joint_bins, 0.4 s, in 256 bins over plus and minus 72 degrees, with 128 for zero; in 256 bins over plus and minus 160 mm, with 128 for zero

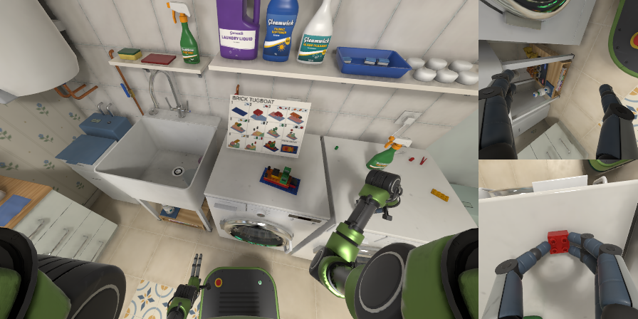R joints 40 10 108 -35 -95 -128, 387 -562 876, -1 0 -100, 22 98 0, 26, tips 0 -20 144, 12 23 146, -12 23 146. L joints -7 -34 73 -2 -34 8, 202 220 512, 72 0 -69, -69 0 -72, 126, tips 0 75 145, 12 -74 147, -12 -74 147. Torso joints 595. Base. Head 0 52. Camera 107 -1 1595, 62 0 -78, 0 -100 0

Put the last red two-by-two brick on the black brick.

128 130 130 128 125 126 21 128 128 129 128 126 128 128 126 128 128 128 128 128 128 128 255 128 128 128 128 128 128 128 128 128 128 128 128 128 128 128
